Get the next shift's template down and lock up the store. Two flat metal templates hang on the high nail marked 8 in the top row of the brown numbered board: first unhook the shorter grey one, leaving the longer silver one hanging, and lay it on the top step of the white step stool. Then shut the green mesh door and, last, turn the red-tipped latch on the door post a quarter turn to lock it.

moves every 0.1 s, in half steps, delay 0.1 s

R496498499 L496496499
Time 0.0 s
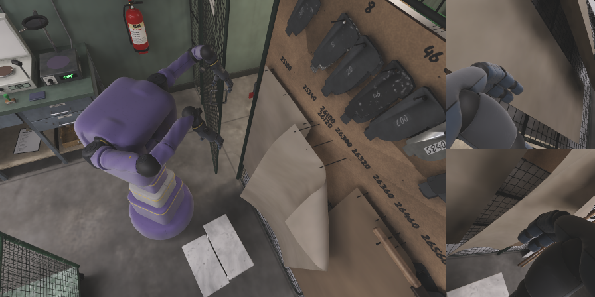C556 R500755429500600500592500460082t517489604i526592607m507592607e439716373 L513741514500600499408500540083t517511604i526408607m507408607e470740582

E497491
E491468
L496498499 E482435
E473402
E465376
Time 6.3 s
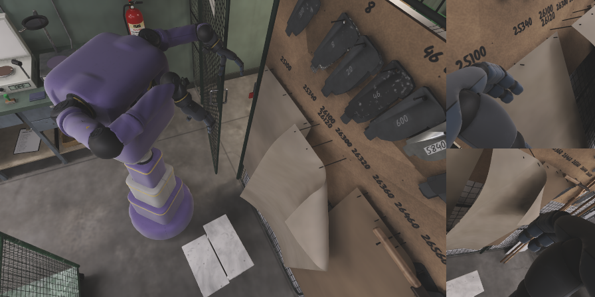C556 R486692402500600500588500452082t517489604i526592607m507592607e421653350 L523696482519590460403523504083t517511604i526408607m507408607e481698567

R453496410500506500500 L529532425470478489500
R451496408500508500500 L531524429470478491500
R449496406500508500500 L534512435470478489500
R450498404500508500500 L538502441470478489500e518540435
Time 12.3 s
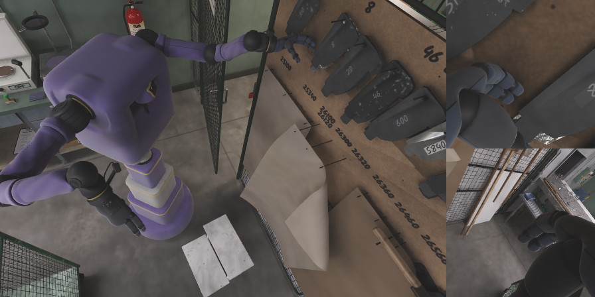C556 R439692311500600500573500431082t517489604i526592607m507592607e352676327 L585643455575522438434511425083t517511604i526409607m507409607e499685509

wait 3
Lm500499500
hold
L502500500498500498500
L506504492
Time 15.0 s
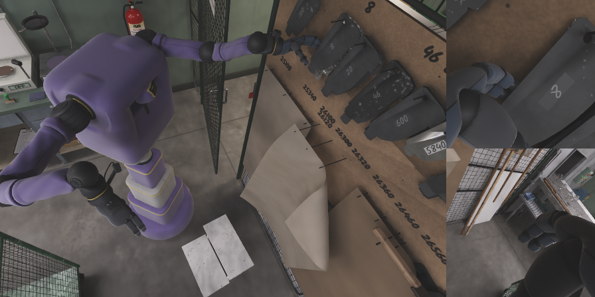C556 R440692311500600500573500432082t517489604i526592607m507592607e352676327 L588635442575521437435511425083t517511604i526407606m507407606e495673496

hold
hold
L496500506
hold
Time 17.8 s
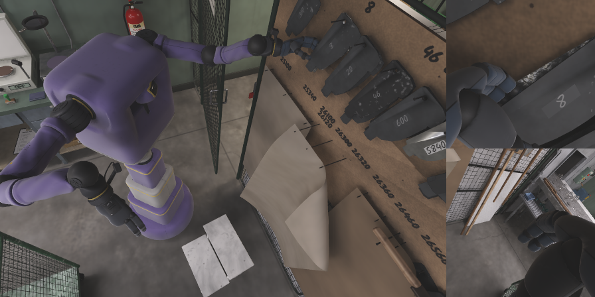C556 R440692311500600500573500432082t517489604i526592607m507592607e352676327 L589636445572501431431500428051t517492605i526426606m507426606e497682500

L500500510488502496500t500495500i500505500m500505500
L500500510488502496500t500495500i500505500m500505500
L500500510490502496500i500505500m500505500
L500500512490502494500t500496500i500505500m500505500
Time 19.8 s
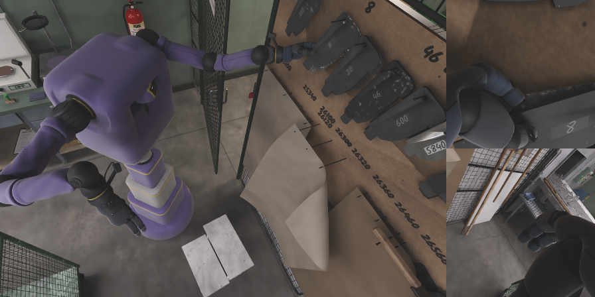C556 R440692311500600500573500432082t517489604i526592607m507592607e352676327 L592638451564466431424488436002t517471606i526454607m507454607e497692502

Lt502484494i500510494m500505497
Lt504474487i500517489m500509494
Lt504472486i500519488m500510495
Lt504472486i500519488m500510495
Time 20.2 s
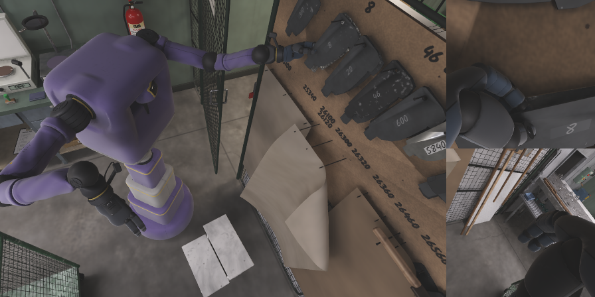C556 R440692311500600500573500431082t517489604i526592607m507592607e352676327 L593638451564467431424488436000t517468605i526455606m507455606e497692503

hold
hold
hold
L496496504
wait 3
L494496506500502498500
L492494508500504498500
L488492510500508498500
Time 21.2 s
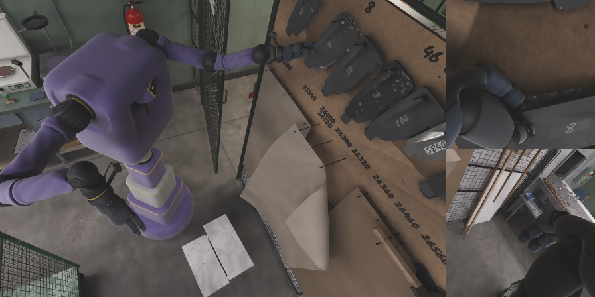C556 R440692311500600500573500432082t517489604i526592607m507592607e352676327 L592638451563466430423488437000t517468605i526455606m507455606e497692504

L484490509500510496500
L484492509502512494500
L484492505502514494500
L484494503502514494500
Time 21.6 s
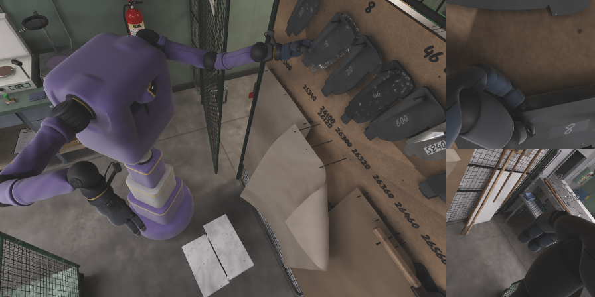C556 R440692311500600500573500432082t517489604i526592607m507592607e352676327 L589636452555465425418491444000t517468605i526455606m507455606e498694508

L484498501502512496500
L488498504500510496500
L492496504500508498500
hold
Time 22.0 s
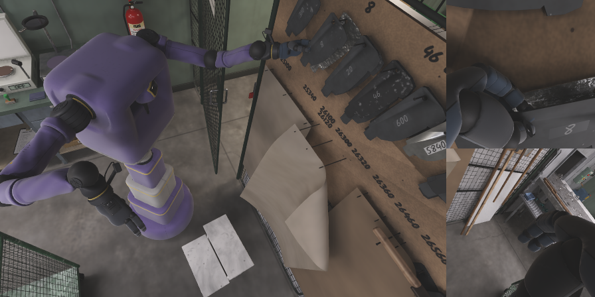C556 R440692311500600500573500431082t517489604i526592607m507592607e352676327 L587636452549464421414494449000t517468605i526455606m507455606e498695512

hold
hold
L496498500
hold
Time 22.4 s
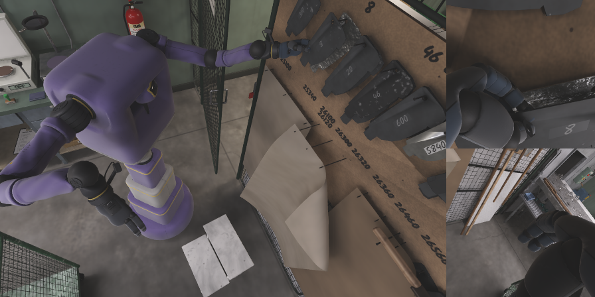C556 R440692311500600500573500432082t517489604i526592607m507592607e352676327 L587636452548465420413494450000t517468605i526455606m507455606e498695512

L492498500
L486496497
L480496495
L476500495
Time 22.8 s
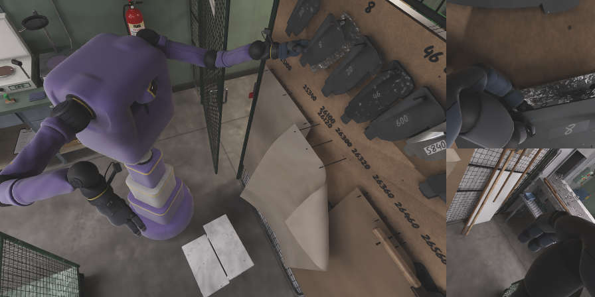C556 R440692312500600500573500432082t517489604i526592607m507592607e352676327 L585636450548465420413494450000t517468605i526455606m507455606e498696512

L478514487500502506500
L481530477500506512500e500508500
L479548465501510520500
L478564457503512526500
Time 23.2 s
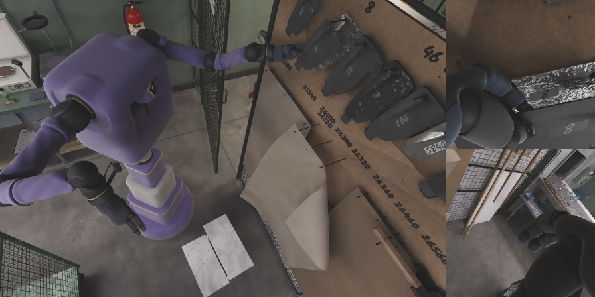C556 R440692311500600500573500431082t517489604i526592607m507592607e352676327 L581643445548469418412487453000t517468605i526455606m507455606e497699512

L472574449503514530500
L470578449503514530500
L466580449505514532500
L462578451507516532500e492518490
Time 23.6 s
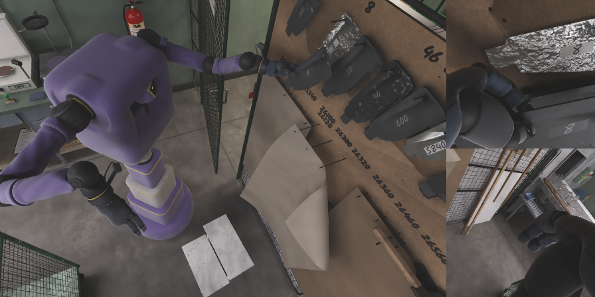C556 R440692311500600500573500432082t517489604i526592607m507592607e352676327 L574660433545483412413468462000t517468605i526455606m507455606e495705509

L460578454507516530500e494516494
L460580456507516530500e492518492
L458580456507518530500e490522488
L456576458507518530500e490520488
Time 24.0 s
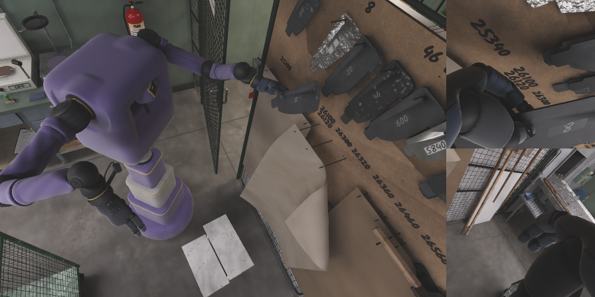C556 R440692311500600500573500432082t517489604i526592607m507592607e352676327 L567676424538495408418453469000t517468605i526455606m507455606e494709508

L453578462507518530500e490520488
L451574464507520530500e490518488
L449572466509520530500e490516488
L449570470509520530500e492512488
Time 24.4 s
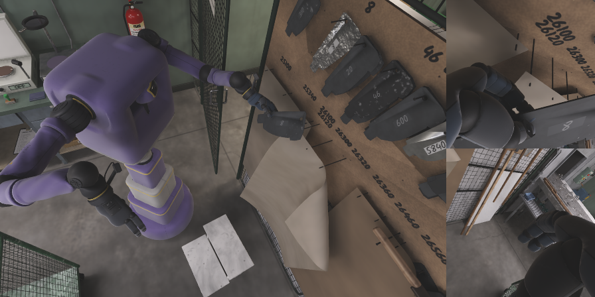C556 R440692311500600500573500432082t517489604i526592607m507592607e352676327 L555695414522510403428434477000t517468605i526455606m507455606e491714505

L449568474509520530500
L447566478507520530500
L447562482507522528500
L447558484507522528500
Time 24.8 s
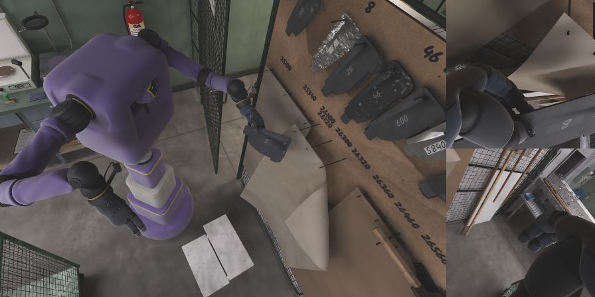C556 R440692311500600500573500432082t517489604i526592607m507592607e352676327 L545709408506518402440422482000t517468605i526455606m507455606e489718503

L446554488507522528500
L448552492507522528500
L448548496507524528500
L448544498507524526500
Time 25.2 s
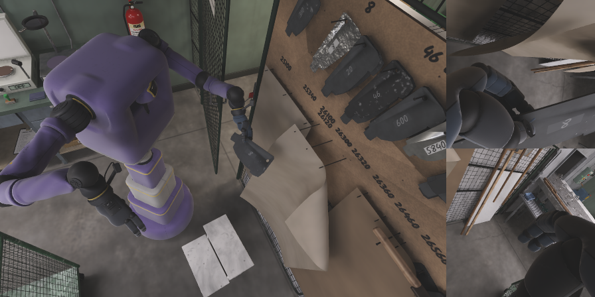C556 R440692311500600500573500431082t517489604i526592607m507592607e352676327 L531722405483523404456411486000t517468605i526455606m507455606e487721502

L448542502505524526500
L448538504505524528500
L450532508505524528500
L452528510503524526500
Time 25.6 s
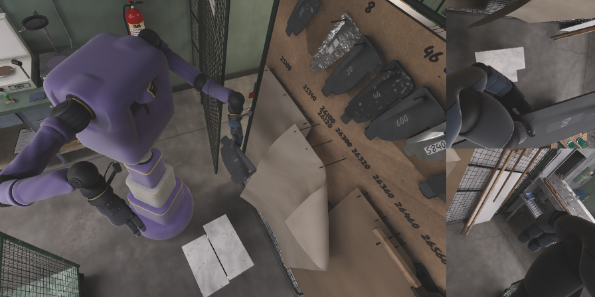C556 R440692311500600500573500431082t517489604i526592607m507592607e352676327 L521730405464522409471405488000t517468605i526455606m507455606e485723500

L454524512503524526500
L457520514503522524500
L466512513501518518500
L474508511499512514500
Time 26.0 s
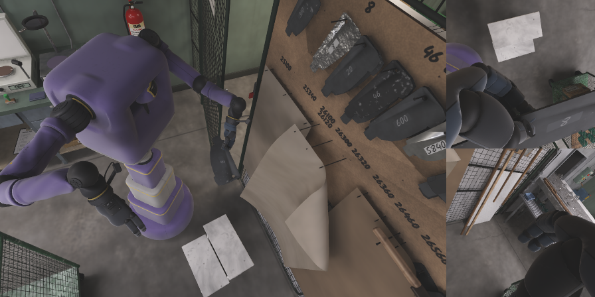C556 R440692311500600500573500432082t517489604i526592607m507592607e352676327 L512736407446516417487401489000t517468605i526456606m507455606e484724499

L486502509500506508500
hold
hold
hold
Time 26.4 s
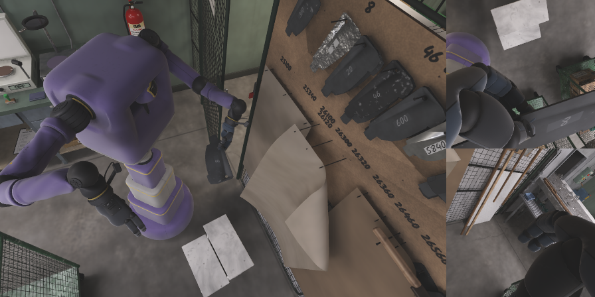C556 R440692311500600500573500432082t517489604i526592607m507592607e352676327 L509737408442514420491401489000t517468605i526456606m507455606e484724499

hold
hold
L498498502t505472485i500519487m500509496
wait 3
E495507
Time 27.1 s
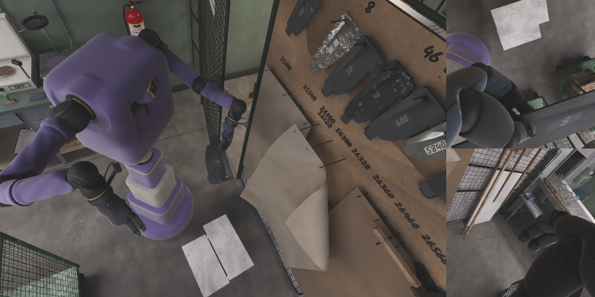C556 R440692311500600500573500432082t517489604i526592607m507592607e352676327 L509737408442514420491401489000t517468605i526455606m507455606e484724498

E479528
E455560
E429594
E407622
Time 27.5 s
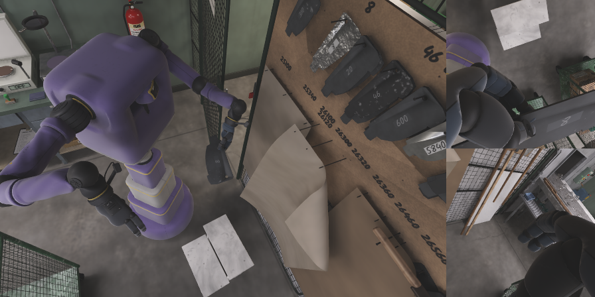C556 R440692311500600500573500432082t517489604i526592607m507592607e352676327 L509737408442514420491401489000t517468605i526455606m507455606e484724498

E394639
E391643
E398634
E415613
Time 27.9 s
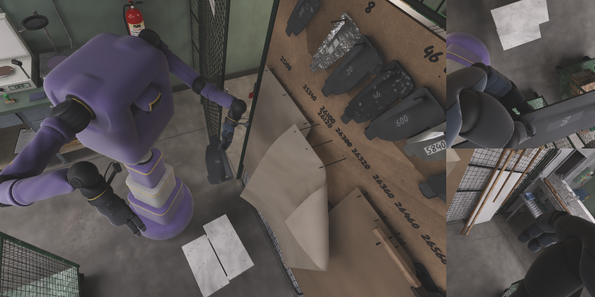C556 R440692311500600500573500432082t517489604i526592607m507592607e352676327 L509737408442514420491401489000t517468605i526455606m507455606e484724498

E439581
hold
hold
hold
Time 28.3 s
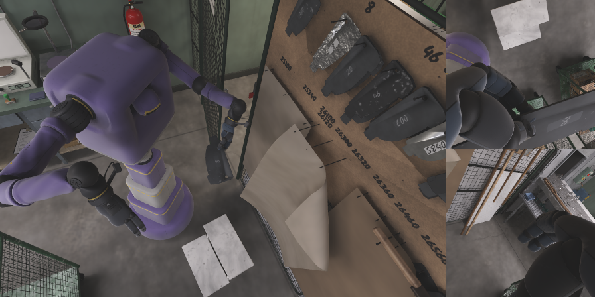C556 R440692311500600500573500432082t517489604i526592607m507592607e352676327 L509737408442514420491401489000t517468605i526455606m507455606e484724498

hold
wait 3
L499498504
R499502504 L499502504
R499510504e504516499 L499510504e503508497
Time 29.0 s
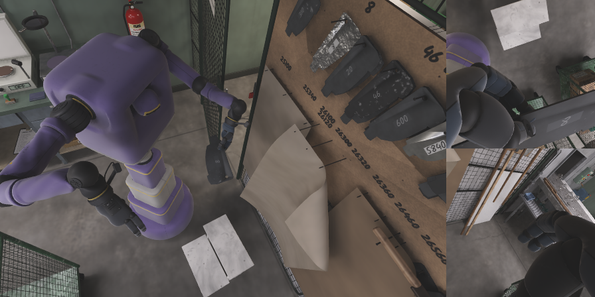C556 R440692311500600500573500432082t517489604i526592607m507592607e352676327 L509737408442514420491401489000t517468605i526455606m507455606e483725498

R499518504e507526499 L499516504e501518496
R499524504e507532499 L499524504e501528493
R499526504e504536499 L497528503e499532493
R499534504e504540499 L499536504e499536493
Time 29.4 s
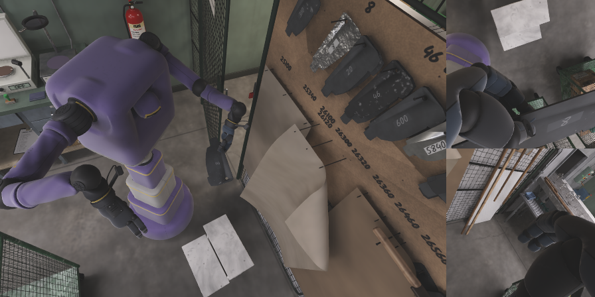C556 R440698311500600500573500431082t517489604i526592607m507592607e353683327 L509743408442514420491401489000t517468605i526455606m507455606e483730498

R497542506e501540499 L499540504e497538494
R497542506e500540500 L499544504e497540494
R499538504e503540500 L497538503e500538494
R499536504e504542499 L497536503e500538494
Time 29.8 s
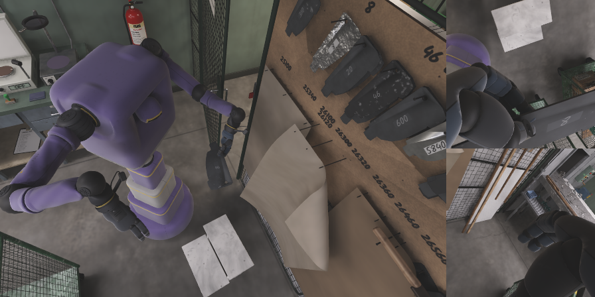C556 R440708311500600500573500431082t517489604i526592607m507592607e352692327 L509753408442514420491401489000t517468605i526455606m507455606e483739498

R499536504e504542499 L497536503e500538494
R499536504e504540499 L499536504e500538494
R497534503e504540499 L499534504e500538494
R497536503e504540499 L499536504i500520487m500508497e500538494
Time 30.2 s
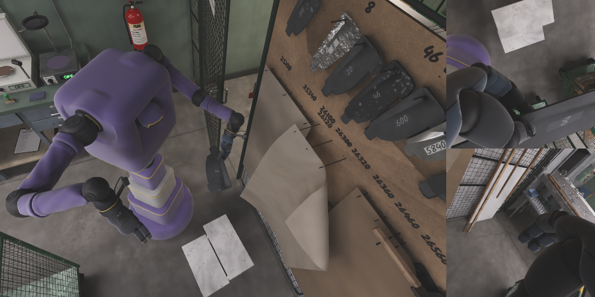C556 R440715311500600500573500432082t517489604i526592607m507592607e353700327 L509761408442514420491401489000t517468605i526455606m507455606e482748497

R499536504e504540499 L499536504e501538496
R499534504e504540499 L499534504e501538496
R499536504e504542499 L499536504e501538496
R499538504e504542499 L497538503e500538494
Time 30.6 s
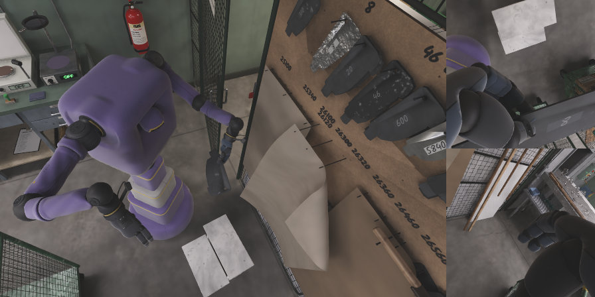C556 R440725311500600500573500432082t517489604i526592607m507592607e353709327 L509770408442514420491401489000t517468605i526456606m507456606e482757497

R499534504e504538499 L497534503e501536496
R499532504e504538499 L499532504e501536496
R499532504e504538499 L499534504e501538496
R499536504e504540499 L497536503e501540496
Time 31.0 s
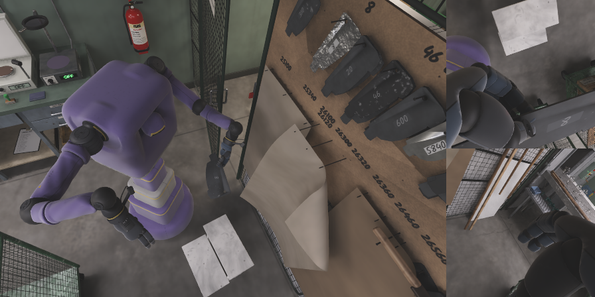C556 R440732311500600500573500431082t517489604i526592607m507592607e353717327 L509777408442514420491401489000t517468605i526456606m507456606e482765496

R497536503e504542499 L497538503e501540496
R497538503e504542499 L499536504e501540496
R499538504e504542499 L499536504e501540496
R499536504e504542499 L499538504e501540496
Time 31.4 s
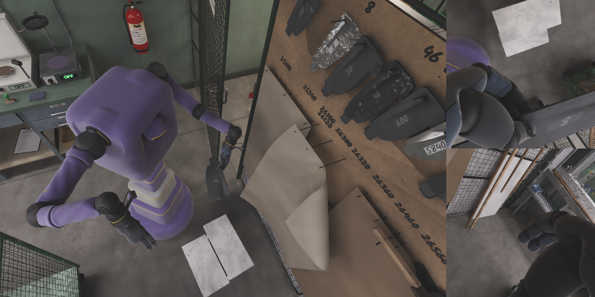C556 R440741311500600500573500432082t517489604i526592607m507592607e353726326 L509786408442514420491401489000t517468605i526456606m507456606e482775496

R499536504e504540499 L497538503e501540496
R497536503e504540499 L497536503e501540496
R497536503e504540499 L499536504e501540496
R499536504e504540499 L499534504e501538496
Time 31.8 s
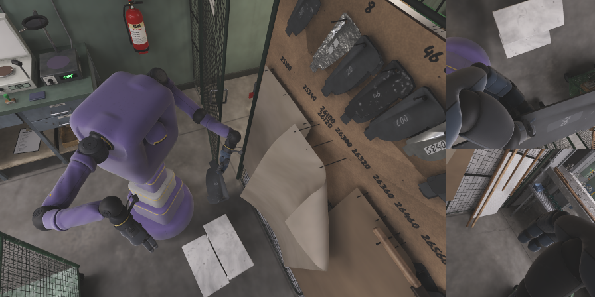C556 R440749311500600500573500431082t517489604i526592607m507592607e353735326 L509795408442514420491401489000t517468605i526456606m507456606e482784496

R500532503e507538499 L497532503e504536496
R500530503e506538497 L499530501e504536496
R499534504e504540499 L500536503e503540494
R499536504e504540499 L499536504e503542494
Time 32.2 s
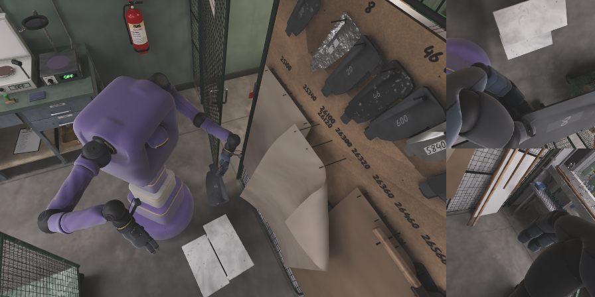C556 R440757311500600500573500431082t517489604i526592607m507592607e353743326 L509802408442514420491401489000t517468605i526456606m507456606e482792496

R497536503e504540499 L497536503e503542497
R499536504e504540499 L497536503e504540496
R499534504e506540497 L499534504e504540496
R499534504e506540497 L499536504e504542496
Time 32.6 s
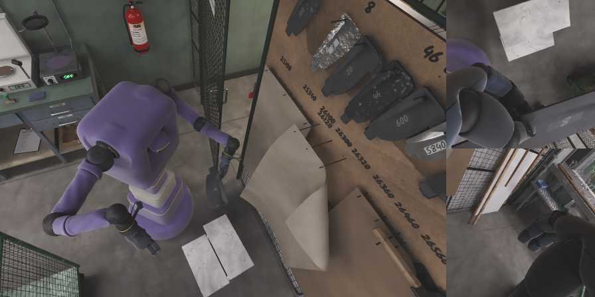C556 R440766311500600500573500431082t517489604i526592607m507592607e354752326 L509811408442514420491401489000t517468605i526456606m507456606e482802496

R499538504e504542499 L497536503e504542496
R499536504e504540499 L497536503e503542494
R497534503e504538499 L500534503e503540494
R497532503e504538499 L499534504e504540496
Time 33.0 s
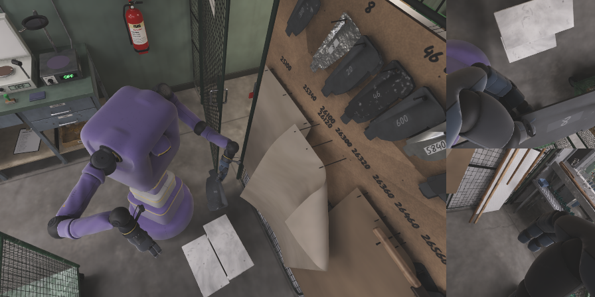C556 R440775311500600500573500431082t517489604i526592607m507592607e354760326 L509820408442514420491401489000t517468605i526456606m507456606e483811495

R497532503e506538497 L497532503e504540496
R499530504e506538497 L497530503e504540496
R499528504e506536497 L497528503e506540494
R497522503e508538497 L499522504e507540493
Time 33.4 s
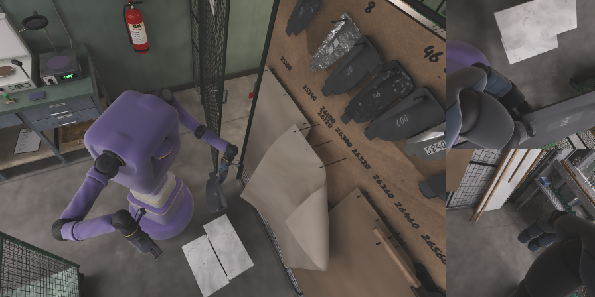C556 R440781312500600500573500432082t517489604i526592607m507592607e354768326 L509826408442514420491401489000t517468605i526456606m507456606e483820495

R497514503e508530497 L499516504e504528493
R500508503e506516497 L499506501e503514494
R499502504e504504499 Le501502496
hold
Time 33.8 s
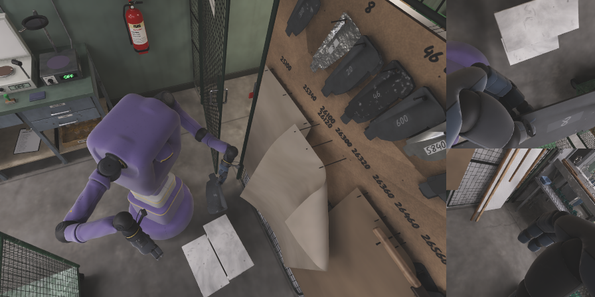C556 R440783312500600500573500432082t517489604i526592607m507592607e354772325 L509829408442514420491401489000t517468605i526456606m507456606e483825494

hold
hold
L499500504
R499502501 L499504504
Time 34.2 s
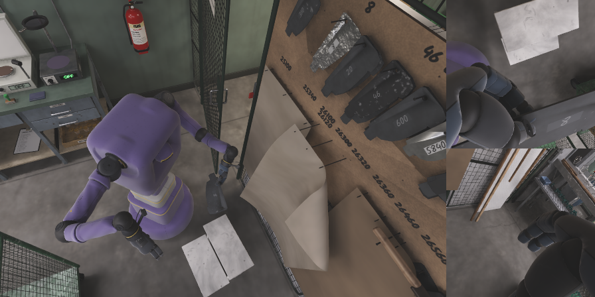C556 R440784312500600500573500432082t517489604i526592607m507592607e354772325 L509829408442514420491401489000t517468605i526456606m507456606e483825494

R499510501e504512499 L500510503e501510496
R499516504e506522497 L500516503e501522493
R500524503e506530497 L499524501e503530494
R500528503e504532499 L499530501e504536496
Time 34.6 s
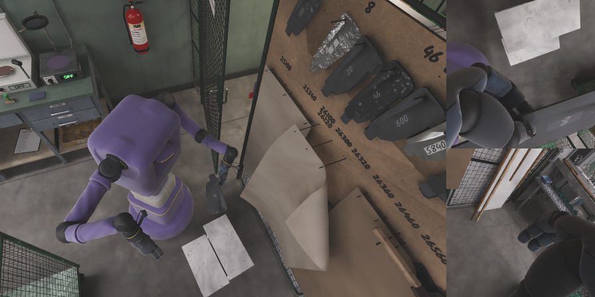C556 R440788311500600500573500432082t517489604i526592607m507592607e354775325 L509833408442514420492401489000t517468605i526456606m507456606e483829494

R499536504e503536497 L497536503e504544496
R499540504500500500500e501538499 L499542504e503548494
R500548503e497536500 L499548504e501550496
R499544501e497534500 L499544501e503548497
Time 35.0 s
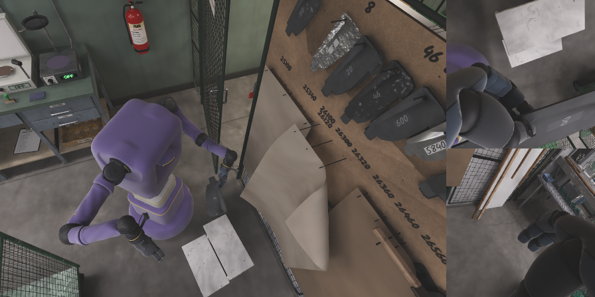C556 R440799311499600500573501432082t517489604i526592607m507592607e353783325 L509844408442514420492401489000t517468605i526456606m507456606e483840494

R499540501e500534500 L499540501e506546497
R500540503e501534499 L500538503500502500500e507546496
R499538504e501534499 L499538504e507548496
R497542503e499534501 L499542501t504472485i500520486m500507497e506550497
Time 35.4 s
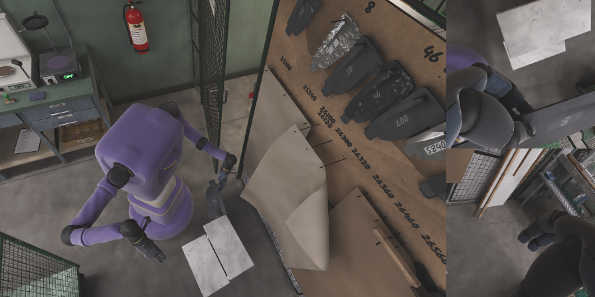C556 R440808311499600500573501432082t517489604i526592607m507592607e352789326 L509853408441514420492401489000t517468605i526456606m507456606e485850493

R499538501500500500500e500532500 L499540501e506550497
R500538503e501532501 L497540503e506550497
R500540503e501530501 L500540503e506550497
R497540503e500532503 L500540503e506550497
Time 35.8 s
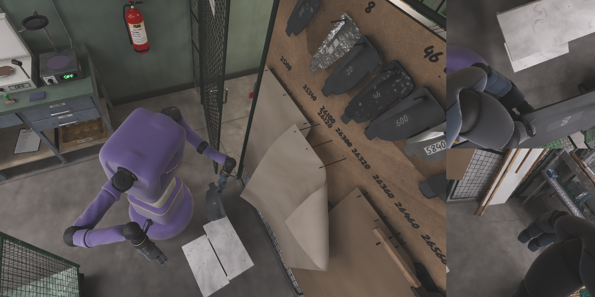C556 R440817311499600500573501431082t517489604i526592607m507592607e351796327 L510863408441514420492401489000t517468605i526456606m507456606e485862493

R497538503e500530503 L499536501e507548496
R500536503e501528501 L497536503499500501500e507548496
R499538501e501526504 L497540503e506550497
R497540503e500526506 L500540503e507550496
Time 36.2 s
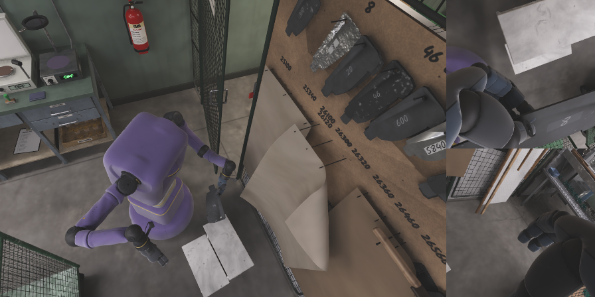C556 R441825311499600500573501431082t517489604i526592607m507592607e350801328 L509870408441513420492401489000t517468605i526456606m507456606e486873492

R497538503e501528504 L500538503500500500500e508550497
R500536503e504528504 L499536501e510548496
R500540503e503526506 L499540501e507550496
R497540503e501526507 L499540501e507550496
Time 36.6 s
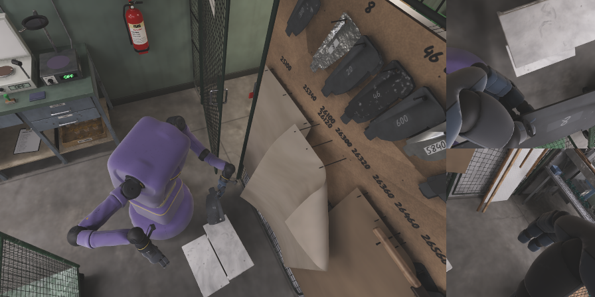C556 R441834311499600500573501431082t517489604i526592607m507592607e350806330 L510879408442514420492401489000t517468605i526456606m507456606e488884492

R497538503e503526506 L497538503e508550497
R499534504e506528506 L497536503e508550497
R499538501e504528507 L500540503e508550497
R499538501e504528507 L500538503e507550496
